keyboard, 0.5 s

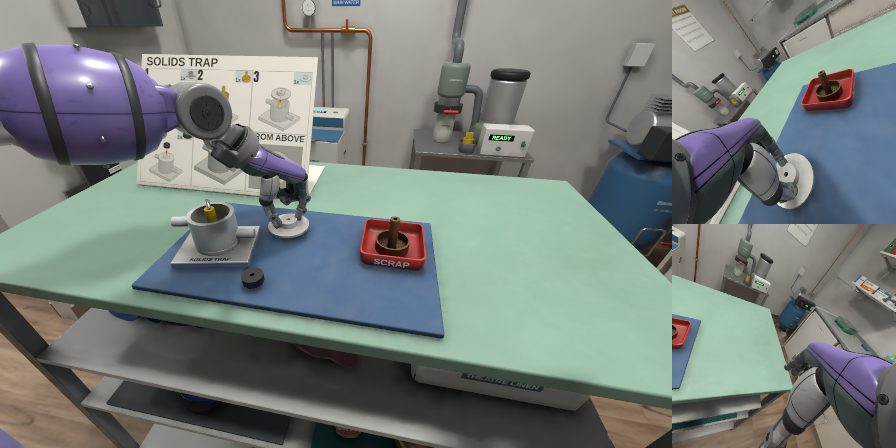R 249 108 97, 0 100 0, 73 0 68, 96, tips 15 -12 123, 21 106 124, 4 106 125, -13 107 122. L -85 289 448, 0 100 0, -82 0 -57, 14, tips 15 -26 124, 15 -66 125, 7 -43 72, -10 -40 64. Head 22 34. Camera 325, 0 56 83, 100 0 0

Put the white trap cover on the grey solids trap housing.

L> r15 w1 x14 index 0 -1 1 middle 0 0 -3 ring 0 0 -3
